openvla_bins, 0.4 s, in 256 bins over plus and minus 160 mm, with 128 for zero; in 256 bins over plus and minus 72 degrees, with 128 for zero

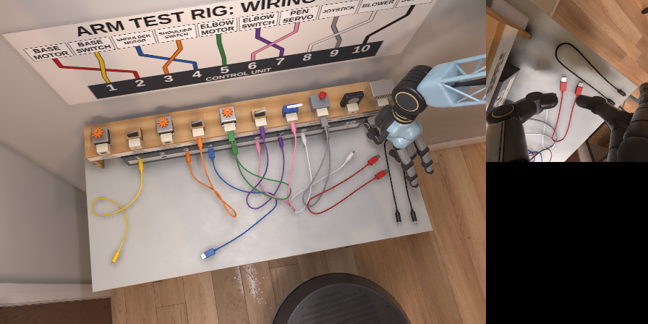R 404 -40 1134, 6 43 90, 64 68 -37, 29, tips 0 -27 158, 30 125 156, 0 25 160, -30 124 157. Base. Camera 1157, 0 -30 -96

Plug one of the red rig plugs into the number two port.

128 136 156 128 128 128 50 128 128 128 128 128 128 128 128 128 128 128 128 128 128 128
